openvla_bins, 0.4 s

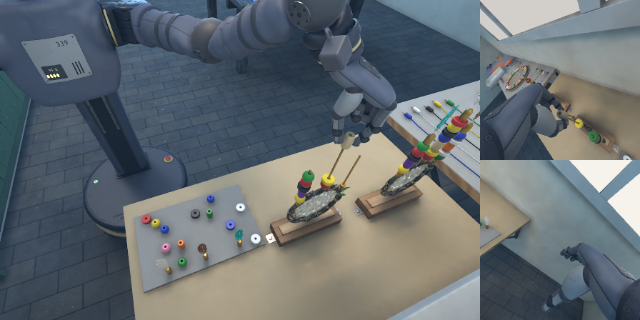R -520 72 354, -2 63 77, 41 71 -57, 96, tips 15 -12 123, 21 106 124, 4 106 125, -13 107 122, -28 104 102. L 187 -37 421, -4 70 71, -99 -13 8, 6, tips 15 -31 124, 16 -59 126, 7 -45 63, -10 -42 56, -22 -42 51. Base. Camera 1362, 2 -63 -77

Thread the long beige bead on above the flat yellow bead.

128 128 128 128 128 128 255 128 128 128 128 128 128 128 128 128 128 128 128 128 128 128 128 134 135 109 126 129 0 128 128 128 128 128 128 128 128 128 128 128 128 128 128 128 128 128 128
